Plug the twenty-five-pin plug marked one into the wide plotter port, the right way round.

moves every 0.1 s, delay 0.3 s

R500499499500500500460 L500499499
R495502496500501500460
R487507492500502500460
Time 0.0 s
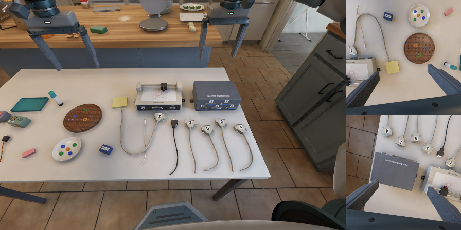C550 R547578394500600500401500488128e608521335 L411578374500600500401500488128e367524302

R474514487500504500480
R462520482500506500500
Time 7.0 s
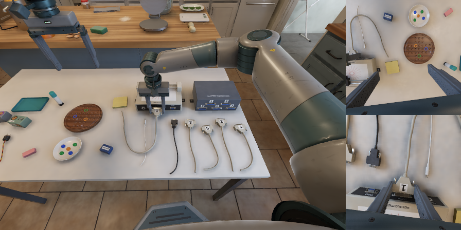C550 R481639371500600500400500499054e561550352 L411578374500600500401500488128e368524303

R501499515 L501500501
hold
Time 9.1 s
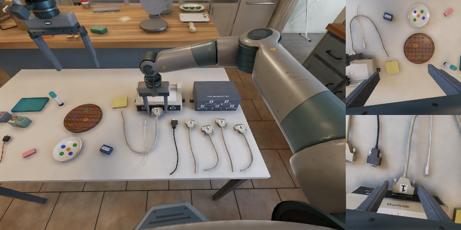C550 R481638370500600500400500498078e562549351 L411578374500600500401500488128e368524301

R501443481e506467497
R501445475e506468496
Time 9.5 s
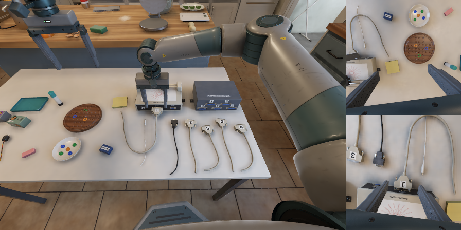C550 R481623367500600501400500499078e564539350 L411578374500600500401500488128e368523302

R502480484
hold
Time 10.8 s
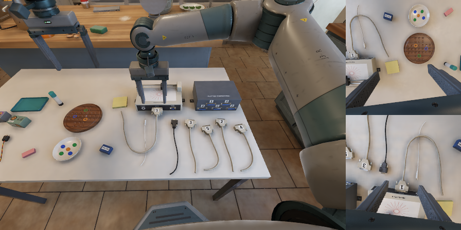C550 R482609359500600500400500499078e565530349 L411578374500600500401500488128e368523302

done
